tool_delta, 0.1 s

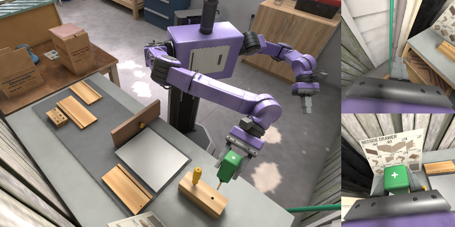R 184 538 275, -52 57 -64, -78 1 63, 46. L 615 616 597, 1 58 -82, -100 0 -1, 0. Base. Camera 1624, 3 74 67, 100 -4 0

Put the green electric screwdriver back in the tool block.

R473501519500500500490 L500500500500500500501 B500500500
